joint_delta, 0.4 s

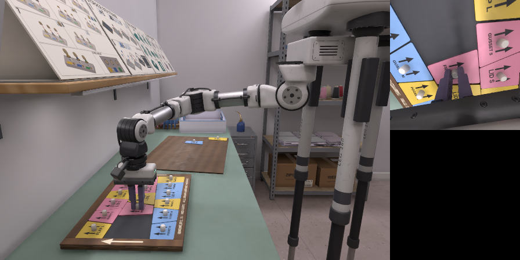R joints 22 84 -95 91 84 -85 -19, 741 224 30, 0 0 -100, 100 -2 0, 12. Torso joints 647. Base. Camera 554 872 410, 3 -97 -23, -100 -3 -1

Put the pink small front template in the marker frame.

R509499500509495503500488 B500500500
